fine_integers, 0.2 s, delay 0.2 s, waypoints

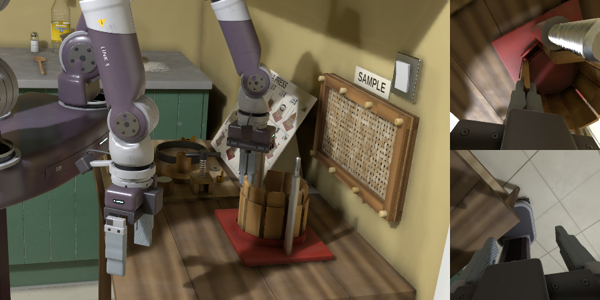R 311 -159 142, 0 0 -100, 0 -100 0, 94. L 406 266 130, 0 0 -100, 100 -9 0, 7. Base. Camera 653 -962 624, -23 92 -33, 96 26 7
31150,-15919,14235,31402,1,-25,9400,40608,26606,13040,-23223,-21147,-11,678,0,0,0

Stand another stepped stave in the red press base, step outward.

31171,-15944,14224,31405,1,-12,9400,40575,26584,12319,-23235,-21147,109,0,62,-32,-11
